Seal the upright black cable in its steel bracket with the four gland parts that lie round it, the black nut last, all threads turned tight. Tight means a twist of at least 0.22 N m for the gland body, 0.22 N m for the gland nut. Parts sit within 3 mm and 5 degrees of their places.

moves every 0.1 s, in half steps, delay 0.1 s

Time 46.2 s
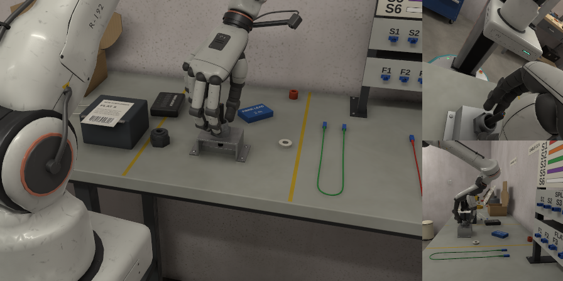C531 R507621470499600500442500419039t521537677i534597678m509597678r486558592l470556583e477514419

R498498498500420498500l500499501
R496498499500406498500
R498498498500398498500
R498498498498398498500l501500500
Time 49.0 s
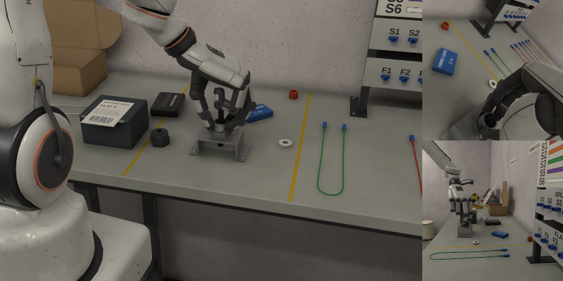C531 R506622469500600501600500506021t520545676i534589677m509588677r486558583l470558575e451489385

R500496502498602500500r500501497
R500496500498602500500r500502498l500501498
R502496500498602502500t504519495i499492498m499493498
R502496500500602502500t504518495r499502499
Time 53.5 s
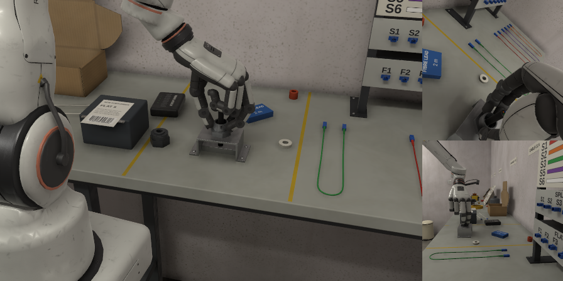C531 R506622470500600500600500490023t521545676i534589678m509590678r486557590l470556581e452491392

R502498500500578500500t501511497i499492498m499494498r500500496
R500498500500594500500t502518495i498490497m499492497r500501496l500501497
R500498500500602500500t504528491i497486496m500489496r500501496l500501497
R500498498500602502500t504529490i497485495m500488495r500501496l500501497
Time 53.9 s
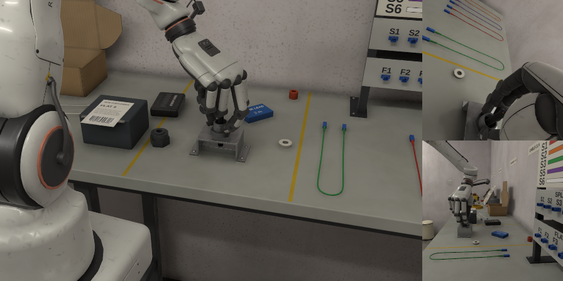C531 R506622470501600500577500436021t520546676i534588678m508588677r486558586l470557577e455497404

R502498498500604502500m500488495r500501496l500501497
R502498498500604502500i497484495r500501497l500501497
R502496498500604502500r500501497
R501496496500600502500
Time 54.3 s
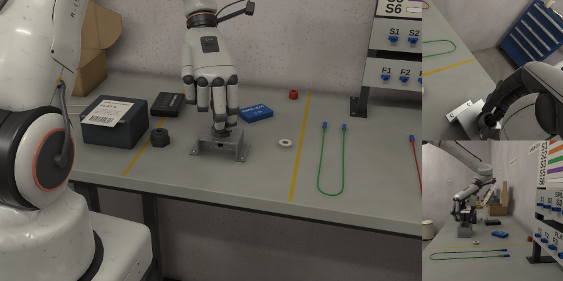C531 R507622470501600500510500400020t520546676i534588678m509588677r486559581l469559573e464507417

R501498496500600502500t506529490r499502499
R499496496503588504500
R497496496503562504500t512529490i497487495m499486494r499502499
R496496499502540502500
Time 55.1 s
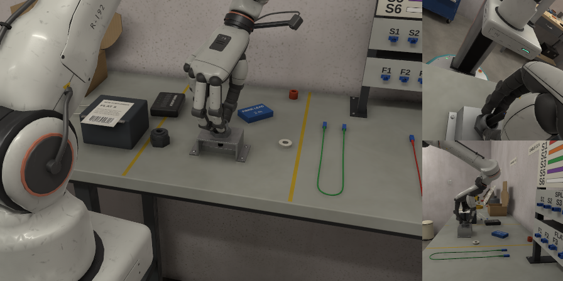C531 R508622470500600500437500422020t514546676i534585677m509590678r485561580l469559572e477514419

Rt499500500i500499500m500499500
Rt499499500i500501500m500501500
Rt500499500i499502500m500502500
Rt501499500i499502500m500503500
Rt500499499i500502499m500503500
Rt504491500i500509500m500508500r500497504l501498504
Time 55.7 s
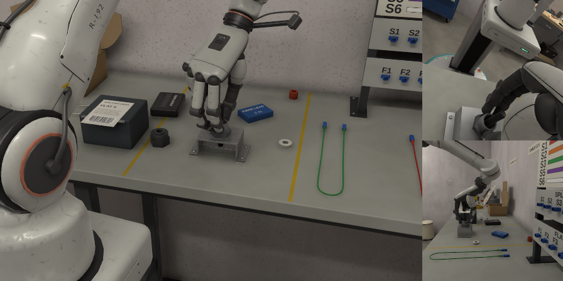C531 R507622470500600500436500423025t513543676i534588678m509592678r485561580l469559572e477514419

Rt506486500i500516500m500513500r501496505l500498504
Rt506488501i499514500m500510500r500500507l501498508
Rt504494500i499507500m500504500r500499505l501499506
hold
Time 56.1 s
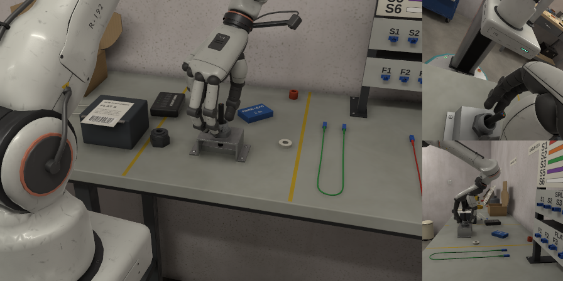C531 R507622470500600500436500423051t518531676i534602678m509604678r486558585l469557577e477514419

Rr500500503l500500502
R500500498500490500500t501500500r500500503l500500503
R500502498500474500500r500500503
R498506498500450500500r500500503
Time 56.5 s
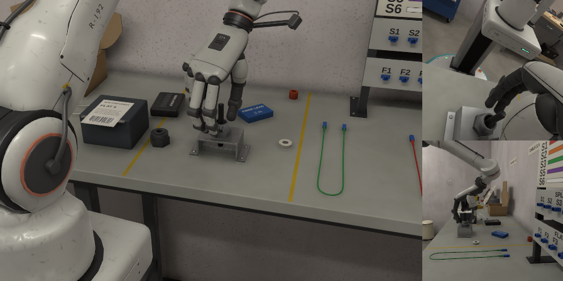C531 R507622470500600500439500421053t520530676i533604678m509604678r486558590l469556582e477514419

R498510498500424500500r500500503l501499501
R498510498500418500500i500501500r500499502
R498506498500436498500t501506500i500498500m500497500r500499500l501500499
R500504498500460498500t500501500i500499500m500498500r500500501l501500500
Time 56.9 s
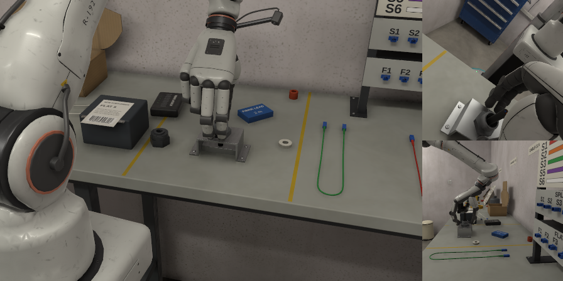C531 R507624470499600501483500402053t521530676i533604678m509604678r486557593l470555585e470512420

R500500498t500505500i500493500m500493500
Rt500509500i500489500m500489500r500500501l500500501
Ri500489500m500488500
Rt500509500i500489500m500494500
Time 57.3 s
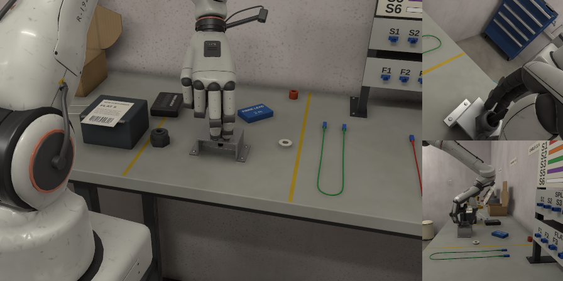C531 R507624470500600500500500400040t521536676i533597678m509596678r486557594l470555585e468510419

R500500500500500500500t500503499i500498499m499497498r500500499l500500499
Rt501515496i499493497m499492496r500500496l501501497
Rt502526492i498488496m499487494l501501496
Rt503527492i498486496m500486495r500500496l501501496
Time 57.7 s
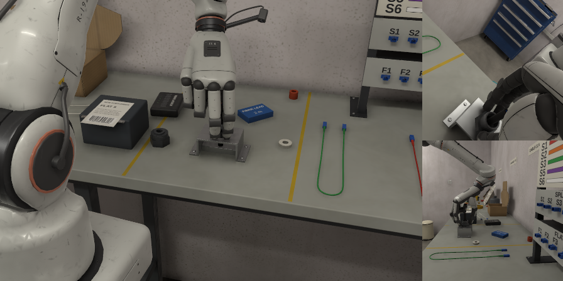C531 R507624470500600500500500400034t521539676i534595678m509594678r486557593l470556584e468510420

Rt503527492i498485496m500484495r500500496l501501496
R500500498500506500500i498484496r500500496
R500500498500514500500m499484494r500501496l500501497
R500502498500524500500r500501496l500501497
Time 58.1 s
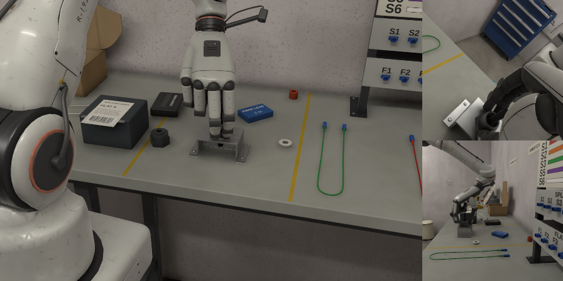C531 R507624470500600500499500400032t521540676i534594678m509594678r486557587l470557579e468510420

R500502498500532500500t503524493i498487497m499486495r500501496l500501497
R500504500500532500500t505519495i498491498m499488496r499501496l500501497
R498504498500530500500t507514496i498494498m499489496r499502498
R498504498500522500500t508510498i498496499m499491497r499502500l500499500
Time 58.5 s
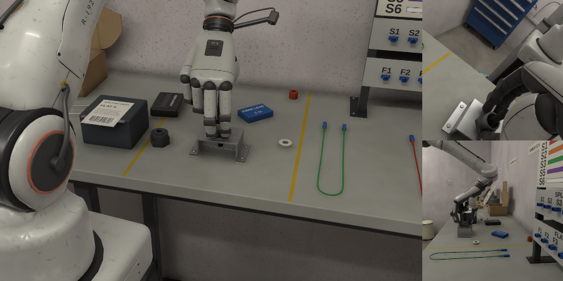C531 R507624470500600500479500402031t517541676i535592678m509594678r486558583l470559575e471513421

Rt509510498m500493498r500501502l501499502
hold
hold
hold
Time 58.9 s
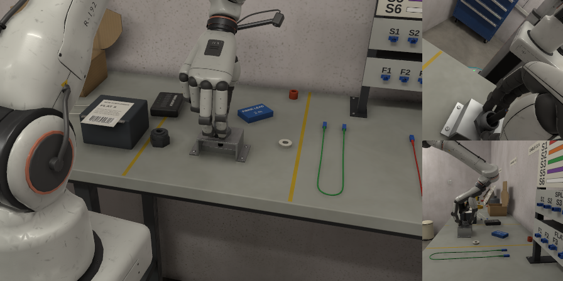C531 R506624470500600500471500404031t517540676i534593678m509592678r486560584l470558576e472513421

Rt505505499i499497499m500497499
Rt499500500i500499500m499500500l500500499
Rt500499500i500501500m500501500l500500499
Rt500499500i500502500m500502500l500500499
Rt501498500i500503500m500503500l500500501
Rt501497500i500503500m500503500l500500501
Rt503490500i500509500m500510500r500499503l501498503
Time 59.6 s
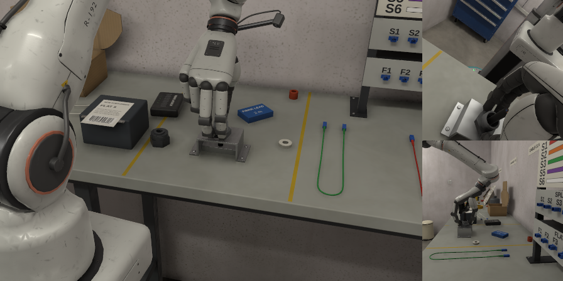C531 R507625470500600500470500405035t516538676i534595678m509594678r486560584l469558575e472513421

Rt505489501i500509500r500498506l501498505
Rt504493501i500509500m500506500r500498507l501499506
Rt502499501i500503500r500499506l501500505
R500490498500496500500m500501500r500500503
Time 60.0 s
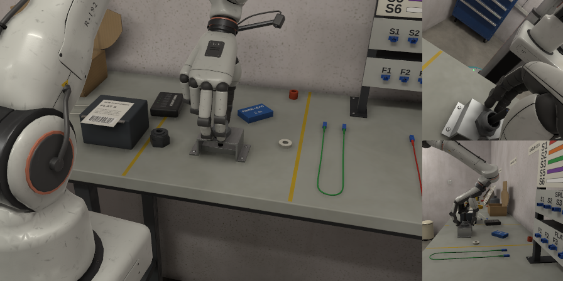C531 R507625470500600500470500405055t520528676i534604678m509603677r486558589l470556581e472513421

R500478498500488500500i500499500m500501501r500500502l500500502
R500456498502474500500i500499500
R500432498500460500500
R500416498500452500500r500500501
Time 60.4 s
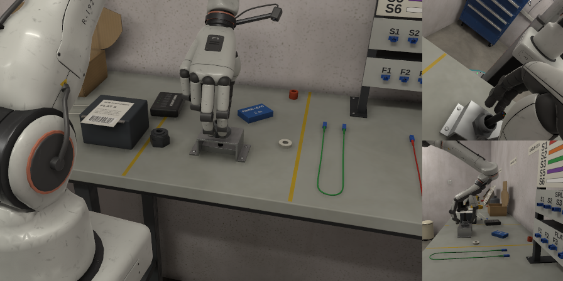C531 R507620470500600500480500402054t521529677i534605678m509604678r486557593l469556584e470511419

R498408500500446500500
R506416509500444498500
R519432527499442494500
R536458546499444492500
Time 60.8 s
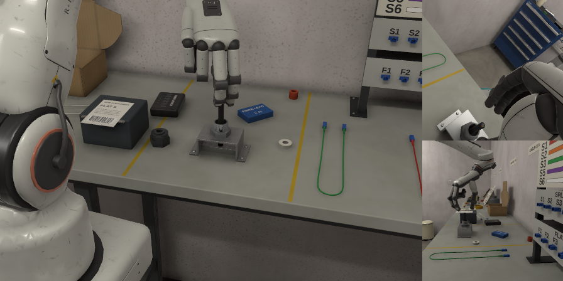C531 R507602471500600501519501402054t521529677i534604678m509604678r486557594l469556584e462502411

R550480564503448491500
R558494575505450491500
R560500577507450491500
R560500577508450490500
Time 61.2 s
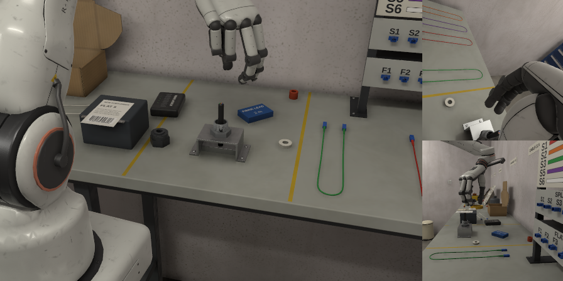C531 R517596484504600503556500417054t521529677i534604678m509604678r486557594l469556584e461503413

R562504577510450490500
R562510579511450492500
R562520577509452494500
R562528575509452494500
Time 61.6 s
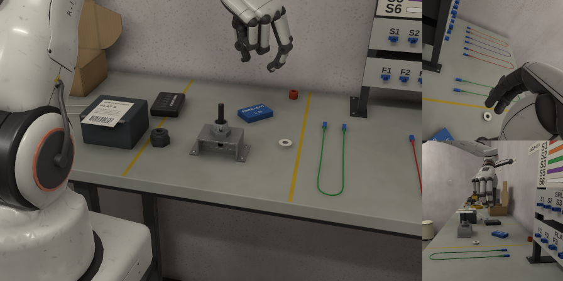C531 R531598501506599509582500443054t521529677i534604678m509604678r486557594l469556584e463506416

R559540573510452496500
R559550571510454498500
R557558569510456498500
R554566566508458497500
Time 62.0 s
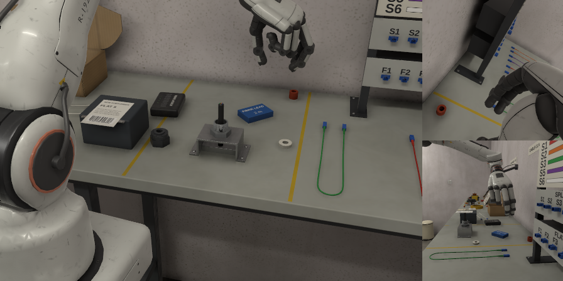C531 R543606517503599515597501476054t521529677i534604678m509604678r486557594l469556584e469512421

R549570561506462497500
R541564550506468499500
R530548533506478499500
R517526517506488499500
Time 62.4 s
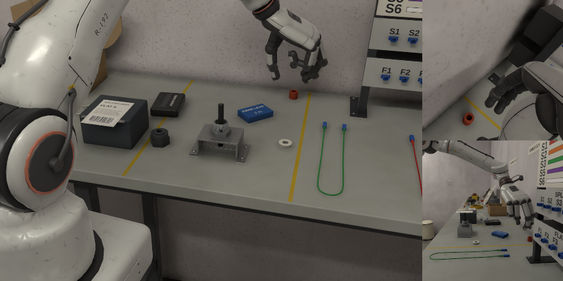C531 R553621531499599517600501504054t521529677i534604678m509604678r486557594l469556584e477522427

R507510505
hold
hold
hold
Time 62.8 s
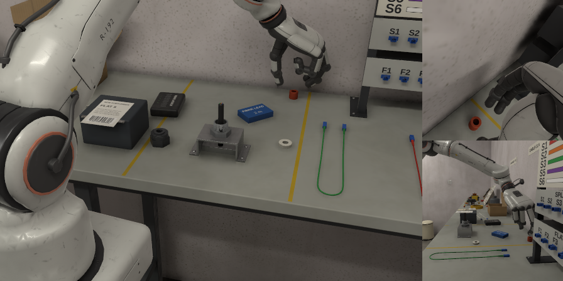C531 R556624533498598519600500510054t521529677i534604678m509604678r486557594l469556584e479525428

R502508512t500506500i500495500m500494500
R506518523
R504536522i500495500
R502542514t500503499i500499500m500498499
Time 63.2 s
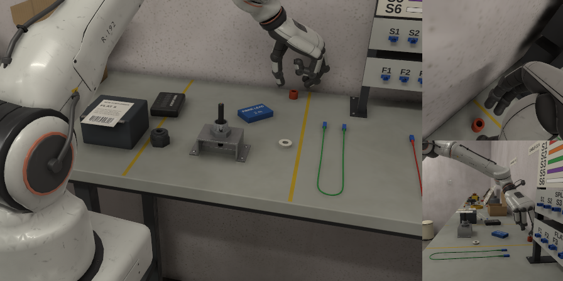C531 R556627536498598519600500509045t521533677i534601678m509600678r486557594l469556584e480528430

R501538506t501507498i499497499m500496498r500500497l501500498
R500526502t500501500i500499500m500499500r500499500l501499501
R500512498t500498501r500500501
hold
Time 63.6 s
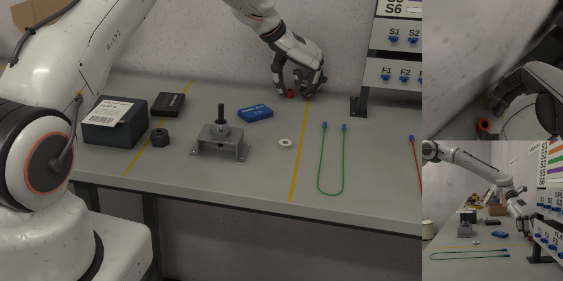C531 R557635538498598519600500509037t522539676i533598677m509596677r486557592l470556583e481534433

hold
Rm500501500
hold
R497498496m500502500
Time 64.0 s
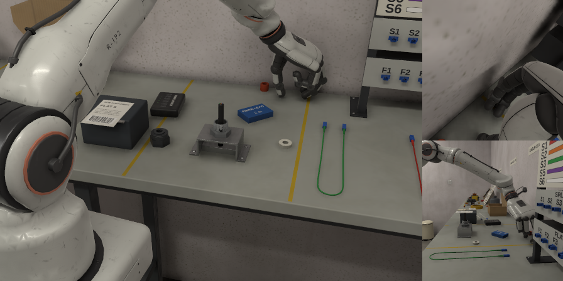C531 R557635538498598519600500509041t521535677i534598678m509597678r486557594l470555585e481534433

R495488495504504499500
R490476492510510500500
R484460489518516501500
R477452484524520500500m500499500
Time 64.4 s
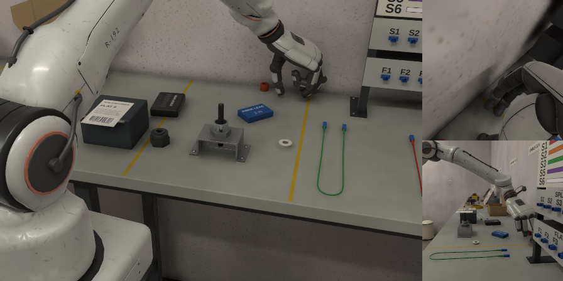C531 R556633537499597523600500506042t521535677i534598678m509599678r486557594l470555585e480531431

R479458485520518501500
R486472490512512500500
R493488495506506501500
hold
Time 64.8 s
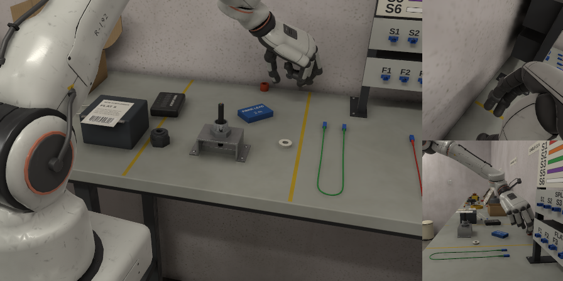C531 R552625536503593536600500493041t521535677i534598678m509598678r486557594l470555585e476521427

hold
hold
Rt500499500i500502501m500499500
Rt500488502i498515503m499489495
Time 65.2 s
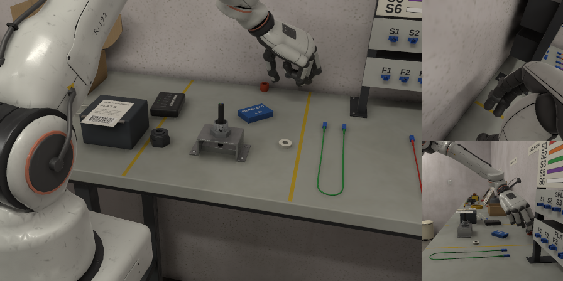C531 R552624536503593537600500493041t521535677i534598678m509598678r486557594l470555585e476521426

Rt500472502i496530503m498469468
Rt500458500i493537500m499468445
R500496498t501466498i492533496m498481441
Rt500476496i492521495m500493467
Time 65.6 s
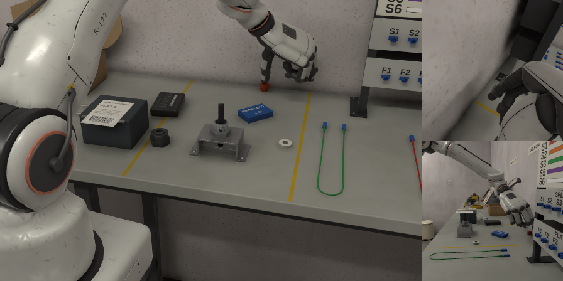C531 R552624536503593537600500493077t521500679i530634681m506564633r486557594l470555585e476521426

Ri495509496m502499484
Ri497504498m501500493
hold
hold
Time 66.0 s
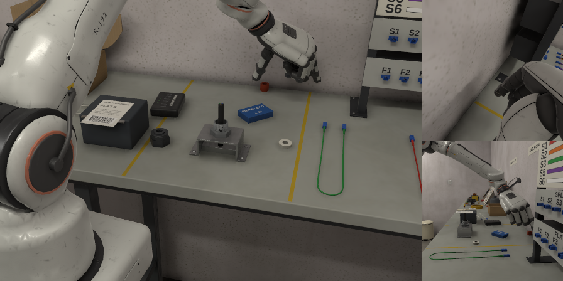C531 R552624536503593537600500492097t521484675i522643678m508562606r486557594l470555585e476521426

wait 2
R498498498500502500500t500508502i499499500
Rt500514502i499493500
R496500499502502500500t500515501i499491500
R496500499t500511500i500492499
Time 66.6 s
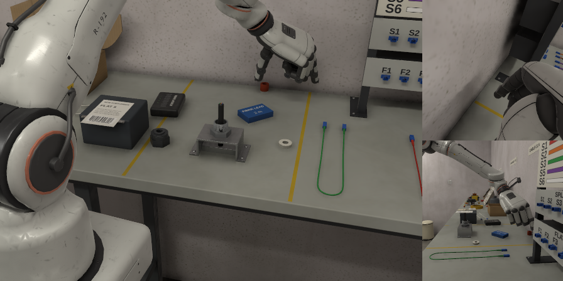C531 R552624536503593537600500491083t521495677i521637679m508562605r486557594l470555585e476521426

R492500501504502499500t500509499i500492499
R492500501t500511500i500490500
R490500500504502499500t500512500i500489500
R488500500504504499500t500512500i500488500
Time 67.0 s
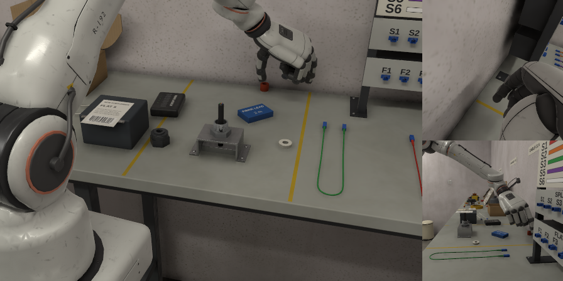C531 R550625536504592539600500490064t521508677i521625678m508562605r486557594l470555585e475520426

R486500502504504499500t500510500i500489500
R484502503506504499500t500509500i500488500
R484502501506504499500t500509500i500488500
R484502501506504499500t500509500i500495500
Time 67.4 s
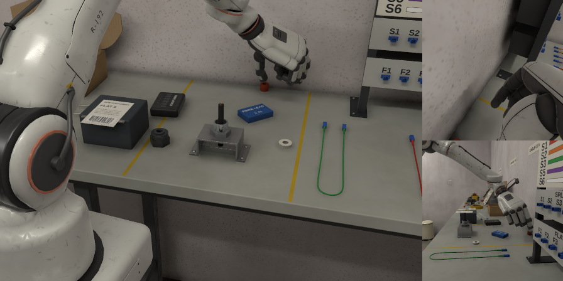C531 R547625537506590543599500487043t521521677i521610678m508562605r486557594l470555585e473520427

R482502503508504499500t500508500i500494500
R480504503508506499500t500504499i500492499m500500499r500500498l500501499
R478502504508506499500t500499500i500497500m500500501r500500499
R478502504508506499500t500502500i500497500m500500501
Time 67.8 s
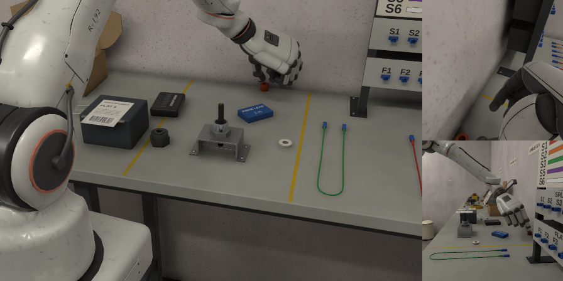C531 R544626538508588547599500483030t521530676i522601678m508562604r486557593l470556584e471519427

R480504503508506499500t501512498i501489498m500500498r500500498l500500498
R482502503506504499500t500501500i499500500m500500501r500500501l500500501
R484502503506504499500t500498500m500500501
R486502502506504499500i499506501
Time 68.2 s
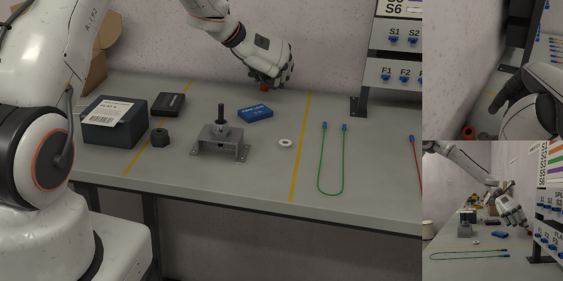C531 R540627540511585551598500479024t522534676i522598678m509562605r486557593l470556584e469519428

R488502500504504499500i500502500
R488502500504504499500
R488500502504504499500
R490500502504502499500
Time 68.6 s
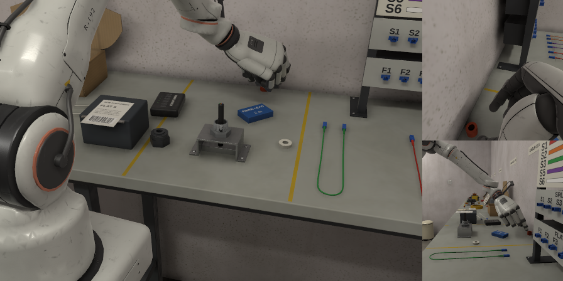C531 R537628540513583554597500476030t521531676i522602678m509562605r486557594l470556585e468519428

R494500499
R496500499502502500500
R496500499502502500500
hold
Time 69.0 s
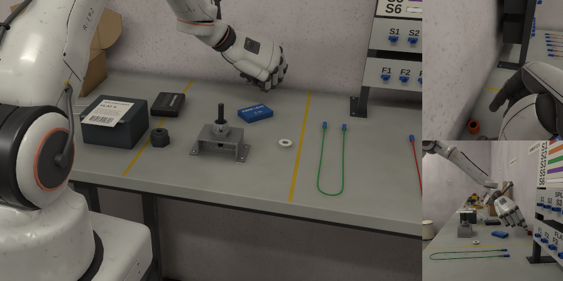C531 R536628541514582555597500475030t521531676i522602678m509562605r486557594l470556585e467519429

hold
hold
R505500515t500504500i500495500
R509504531
R510518537i500495500
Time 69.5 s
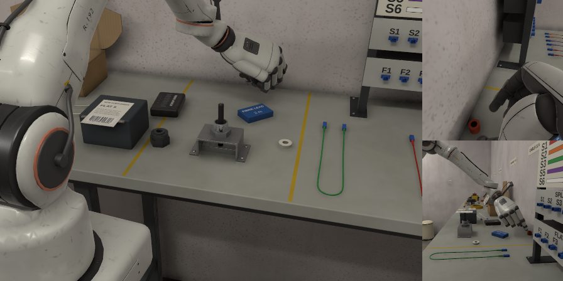C531 R536628542515582555597500475029t521531676i522601678m509562605r486557594l470556585e467521430

R509530531t500503501
R505532517t500505500i500494499m500500499r500500499l501500499
R503526504t499500500i500499500m500501500
R500512498t500503499i500497499m500501500
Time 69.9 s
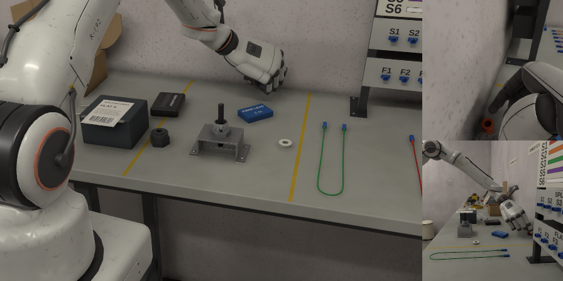C531 R538634549514582555597500475021t522536677i522596678m509562605r486557594l470556585e468529435

Rt500499500i499502500m500500501
Rl500500501
hold
Rt500502500i500499500
Rt500504500i500496500
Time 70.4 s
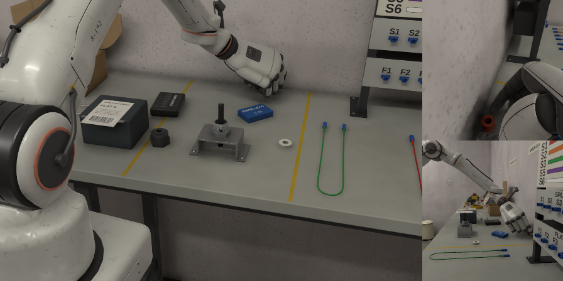C531 R538636549514582555597500475021t521537676i522596678m509562606r486557593l470556585e468529436

hold
Rt500504500i500496500
Rt500503500i500496500
Rt500503500i500496500
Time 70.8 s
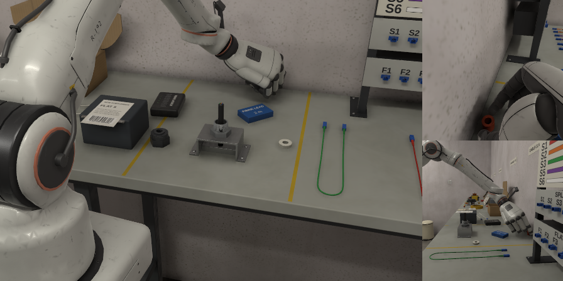C531 R538636549514582555597500475014t522542676i522592678m509562605r486557593l470556585e468529436

Rt500503500i500496500
Rt500503500i500496500
Rt500503500i500496500
Rt499503500i500495500
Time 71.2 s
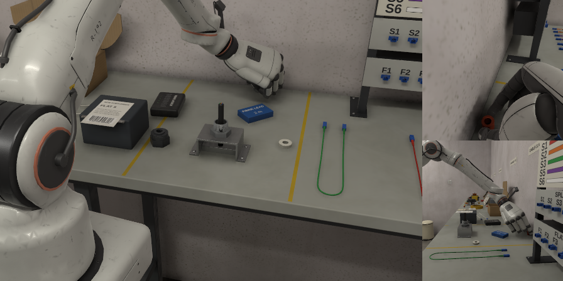C531 R538636549514582555597500475008t522545676i522588678m509562605r486557593l470556585e468529436

Rt500502499i500498499l500500499
Rt500505498i500495498m500500497r500500497l500500497
Rt501509497i501492497m500499495r500500496l501500496
Rm500500495r500500496l501501496
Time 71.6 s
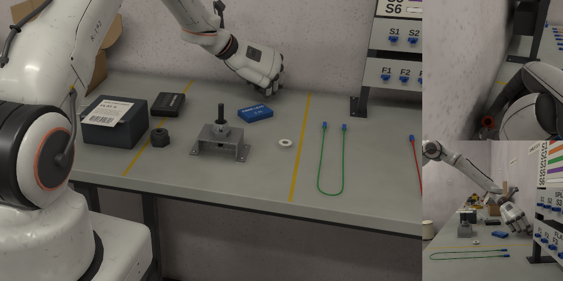C531 R538636549514582555597500475007t521546676i522586678m509562604r486557592l470556583e468529436

R500496498i501492498m500500495r500500496l501501496
R502482498m500500495r500500496l501501497
R502468498498498502500r500501496l500501497
R503464495493492505500m500500496r499501496l500501497
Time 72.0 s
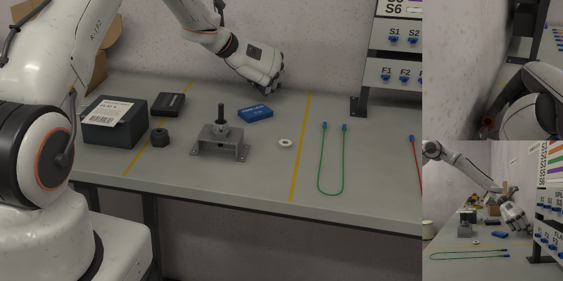C531 R538633549514582555597500475006t522546676i522585678m509562598r486557586l470557578e468529435

R505466493487484508500m500500496r499501496l500501497
R506464489483480509500
R506458487481476509500m500500496r500501497l500501497
R504452479479470510500
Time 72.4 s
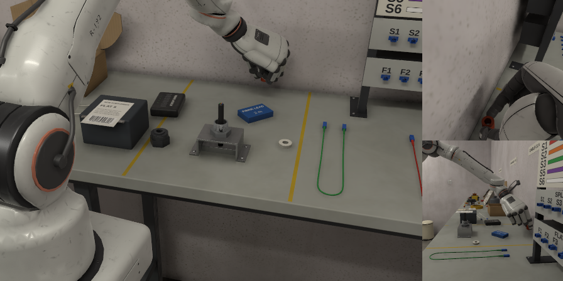C531 R538627547503588548599503487005t522546676i522585678m509562593r486558582l469558575e470524431

R505448471479466510500m500501497r500502498l500501498
R501440457479460510500
R497436446481456507500m500502498r499502499
R492436432484456503500
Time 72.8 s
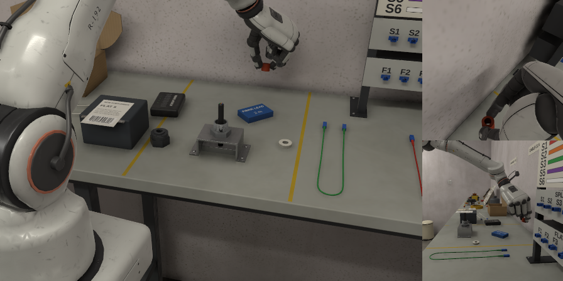C531 R538615539487594532599510512006t522546676i522585678m509563590r486560580l469560573e473517424

R484438422488456502500
R478444408494458503500
R472454399503462504500
R470468398509468503500
